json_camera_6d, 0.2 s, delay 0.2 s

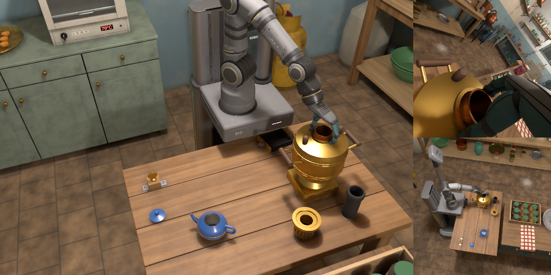R 362 -9 1188, 1 76 65, 66 48 -58, 65, tips 12 -1 105, 18 77 106, 3 76 105. Base. Camera 1867, -4 -73 -68
{"arm": {"position": [0.362, -0.009, 1.188], "rotation": [0.752, -0.429, 0.501, 0.660, 0.482, -0.577], "gripper": 0.065, "thumb": [0.012, -0.001, 0.105], "index": [0.018, 0.077, 0.106], "middle": [0.003, 0.076, 0.105]}, "base": [0.000, 0.000, 0.000]}

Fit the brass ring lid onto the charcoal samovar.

{"arm": {"position": [0.361, -0.009, 1.188], "rotation": [0.751, -0.430, 0.501, 0.660, 0.483, -0.576], "gripper": 0.081, "thumb": [0.012, -0.010, 0.103], "index": [0.018, 0.085, 0.106], "middle": [0.003, 0.086, 0.105]}, "base": [0.000, 0.000, 0.000]}
